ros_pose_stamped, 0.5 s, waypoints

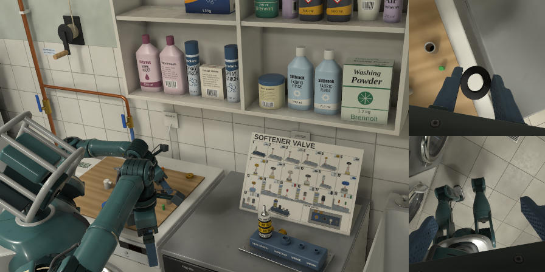R 311 -165 345, 0 0 -100, 0 -100 0, 110. L 398 389 147, 39 12 -91, 30 -95 0, 38. Base. Camera 322 -1096 1092, 14 88 -45, 98 -20 -9
right_pose: {position: {x: 0.3113, y: -0.1648, z: 0.3454}, orientation: {x: -1.000, y: 0.000, z: -0.001, w: 0.000}}
right_gripper: {position: 0.1100}
left_pose: {position: {x: 0.3981, y: 0.3885, z: 0.1471}, orientation: {x: -0.967, y: -0.147, z: -0.207, w: 0.032}}
left_gripper: {position: 0.0379}
base: {forward: 0.0000, left: 0.0000, turn_left: 0.000}

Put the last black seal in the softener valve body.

right_pose: {position: {x: 0.3114, y: -0.1650, z: 0.3453}, orientation: {x: -1.000, y: 0.000, z: 0.000, w: 0.001}}
left_pose: {position: {x: 0.5428, y: 0.2649, z: 0.1804}, orientation: {x: -0.963, y: -0.162, z: -0.210, w: 0.034}}
left_gripper: {position: 0.0348}
base: {forward: 0.0000, left: -0.0001, turn_left: 0.000}
